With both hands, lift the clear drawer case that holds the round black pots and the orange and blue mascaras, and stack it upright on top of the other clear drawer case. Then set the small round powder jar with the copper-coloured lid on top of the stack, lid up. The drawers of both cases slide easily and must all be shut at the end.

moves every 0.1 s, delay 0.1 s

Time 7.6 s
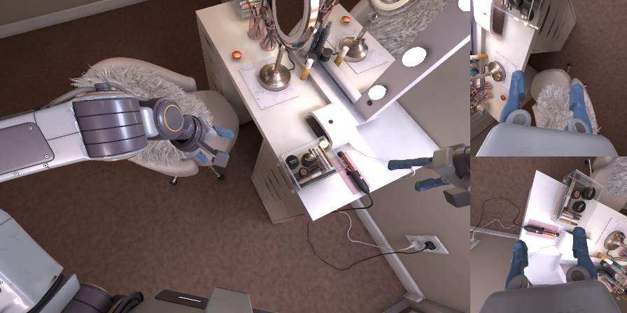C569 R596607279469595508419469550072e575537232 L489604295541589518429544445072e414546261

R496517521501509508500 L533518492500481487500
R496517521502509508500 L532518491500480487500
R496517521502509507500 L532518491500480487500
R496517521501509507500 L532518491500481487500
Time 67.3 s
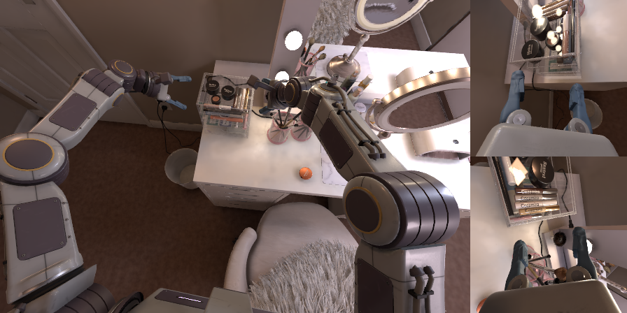C569 R521617343469577555503443582072e546556254 L459622350572565524474557422072e413572274

R513498461499481488500 L492492470502513510500
R513501462499481487500 L494494471502513510500
R513503463499480487500 L494496472502513509500
R513505465499480487500 L495496473502512509500
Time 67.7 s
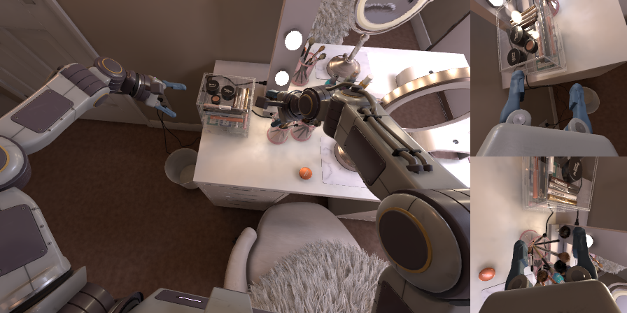C569 R525614329469582549477444580072e546544247 L456618339566573516455555430072e409562268

R514508467499480488500 L495496473502512509500
R515510469499481488500 L495495474502512509500
R517512471499481488500 L495495474502511509500
R518515473499481487500 L495495475502511509500
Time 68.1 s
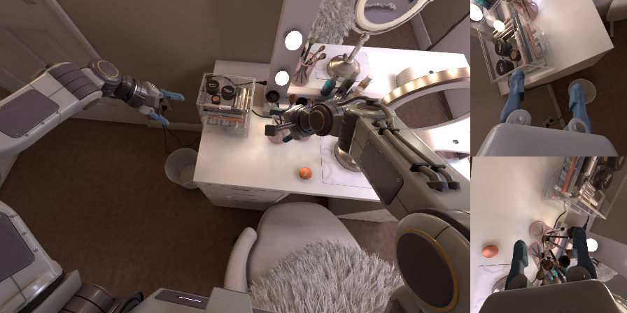C569 R530617317471586541450450571072e544538241 L454617329560580509440552439072e408554264

R519517476499480487500e499497497 L495495475502510509500
R520520478499481487500e500499499 L495495475501510508500
R521521480500481488500e505501501 L495495476501510508500
R521523482500481488500e503503503 L495495476501510508500
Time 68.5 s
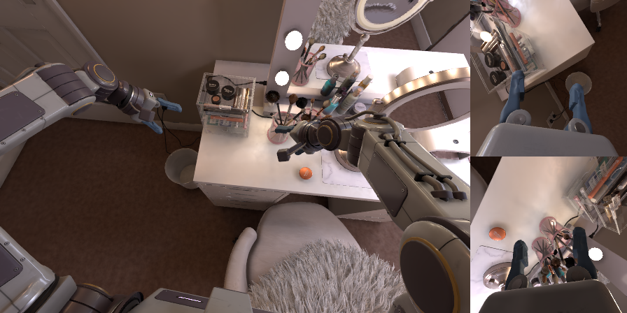C569 R537622308476591535428459556072e543537240 L452615320552585504428547449072e408547259

R522525483500481488500e501505506 L495495477502510508500
R523526485500481487500e502507508 L495495477502509507500
R524528487500481487500e504509509 L495495477502509507500
R525529488499481487500e503511511 L495495477501509507500
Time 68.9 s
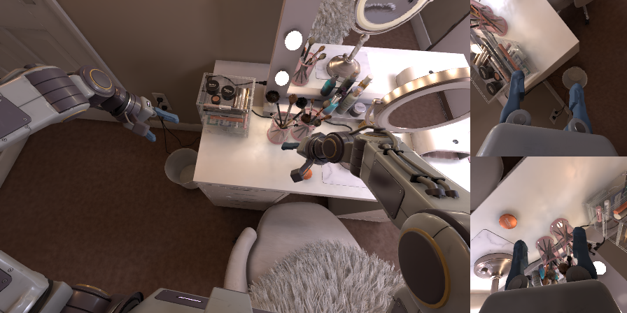C569 R545631302482594530411471536072e544538242 L450613312544590501418541459072e409541254

R525530489500482487500 L496495478501509507500
R525531491500482488500e503515513 L495495478501509507500e502489486
R525531492500482488500e507516513 L495495479501508507500e502490486
R524529492500483489500 L496496480501507506500e503490486
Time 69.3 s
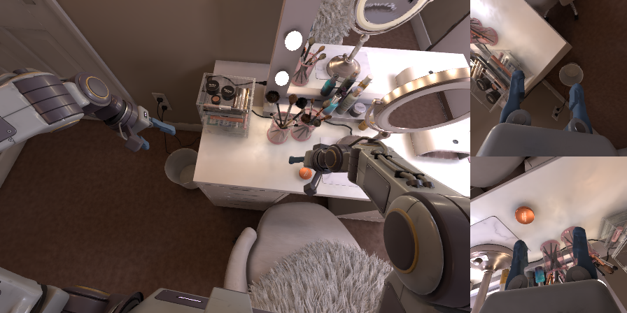C569 R554642298490596527402486514072e545543246 L449612304537593498411535470072e410537248

R521524493500486490500 L497496484501506505500e504490488
R515519495500489492500 L497497487501505504500
R509512497500493495500 L498498492
L499499496500502501500
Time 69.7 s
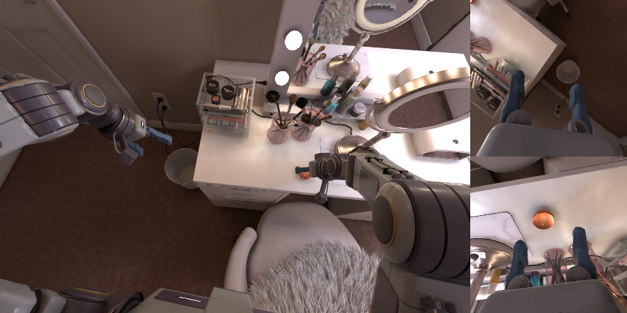C569 R562651296497597526400498495072e547549250 L447610298531595498407529477072e410533243

hold
L500500500
hold
R500501501
R501508504
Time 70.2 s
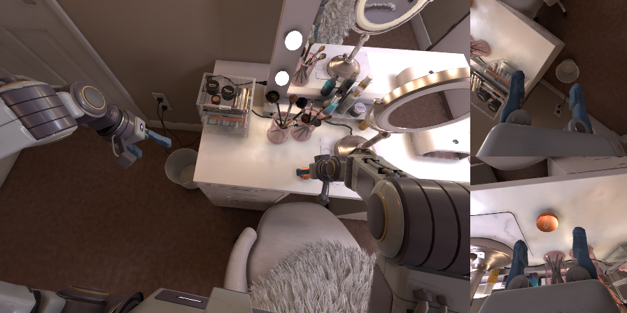C569 R563653295498597526400500492072e547550251 L447610297530595497407529479072e411533243

R501517507
R500525508
R500528508
R500526505
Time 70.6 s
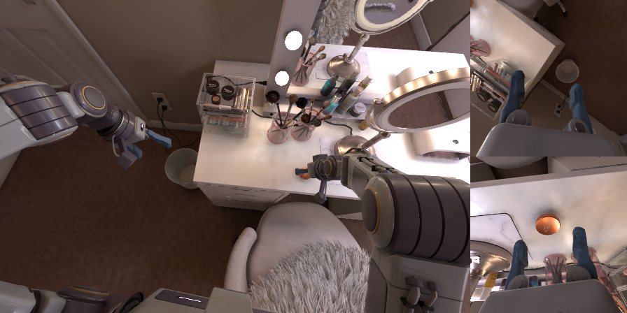C569 R563658297498597525400500493072e548554253 L447610297530595497407529479072e411533243

R500521502
R500513500
hold
hold
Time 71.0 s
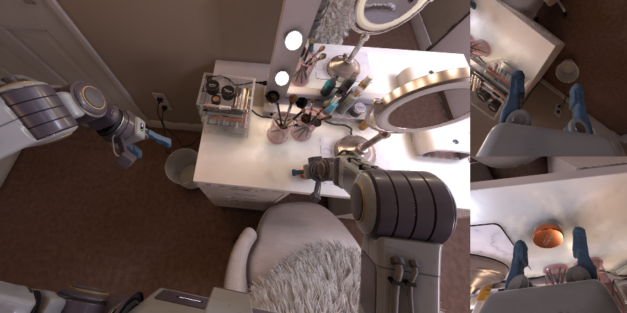C569 R563666299498597525400500493072e549561257 L447610297530595497407529479072e411533243

R500500500501500500460
hold
hold
hold
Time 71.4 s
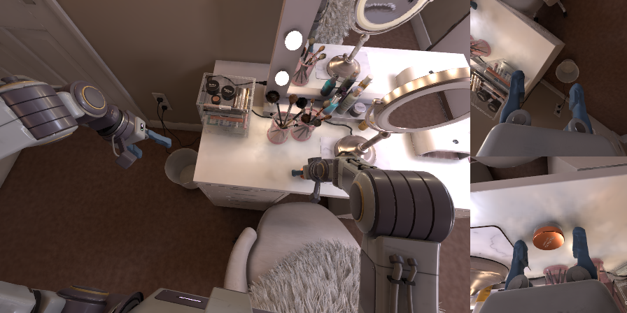C569 R563666299498596526400500493072e549561257 L447610297530595497407529479072e411533243

hold
hold
hold
hold
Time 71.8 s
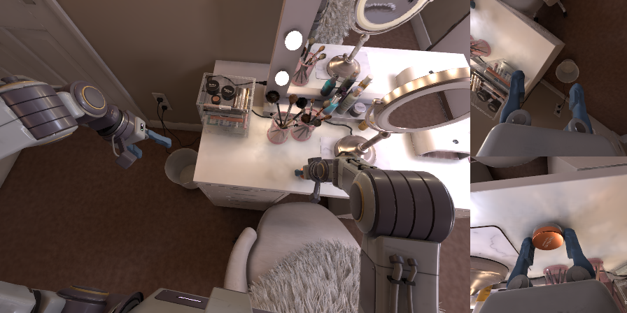C569 R563666299498596526400500493045e549561257 L447610297530595497407529479072e411533243

hold
hold
hold
hold
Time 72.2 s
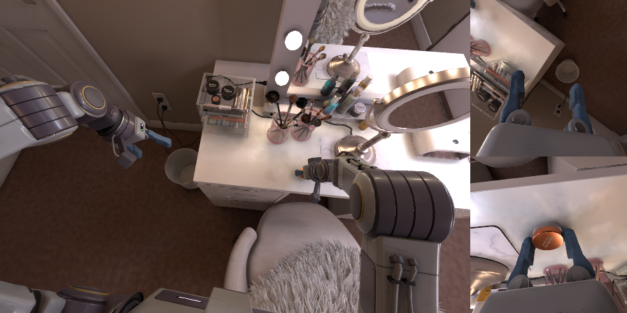C569 R563666299498596526400500493044e549561257 L447610297530595497407529479072e411533243

R500487500
R500472500
R500456501
R500448500499500500500
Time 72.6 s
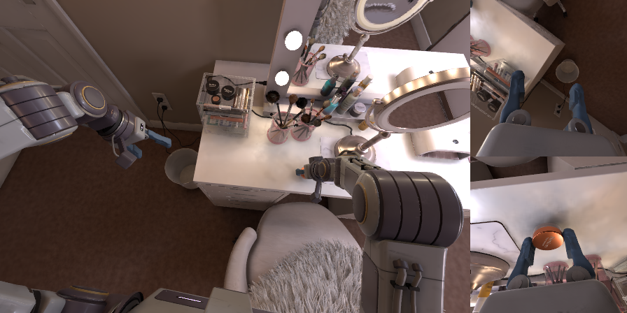C569 R563662299498596527400500493044e549557255 L447610297530595497407529479072e411533243

R500443500
R500441500
R500440500
R500440500
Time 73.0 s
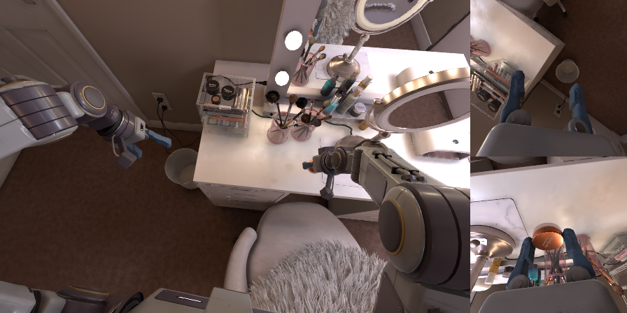C569 R563642299498596526400500493044e546544247 L447610297530595497407529479072e411533243

R500441500
R500442501
R500446501
R500454500
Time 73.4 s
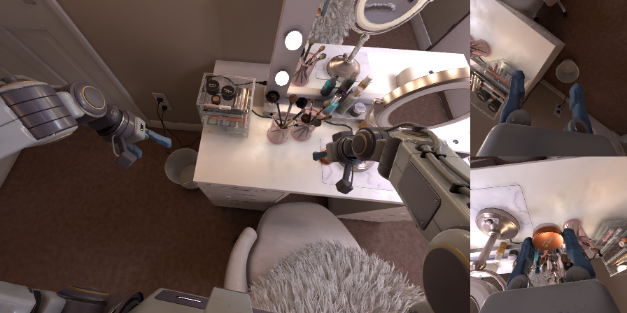C569 R563621298498596526400500493044e545534236 L447610297530595497407529479072e411533243

R501470500
hold
hold
hold
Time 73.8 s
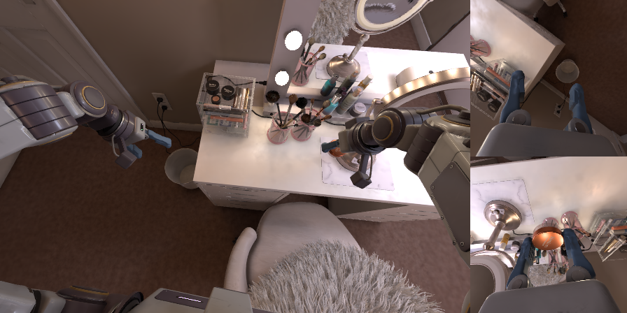C569 R563609298498597526400500493044e545530230 L447610297530595497407529479072e411533243

hold
B500500503
B500500512
B500500526
R499500500 B500500539
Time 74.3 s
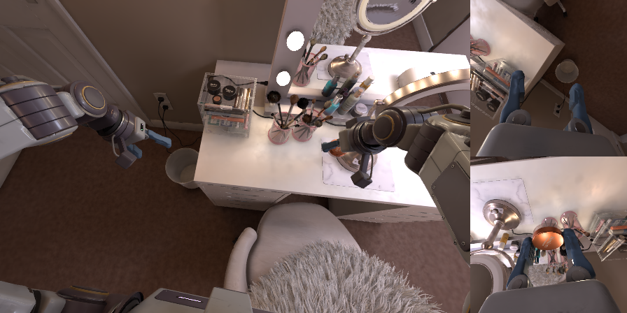C569 R563609298498597526400500493044e545530231 L447610297530595497407529479072e410533243

B500500551
B500500560
B500500568
B500500573
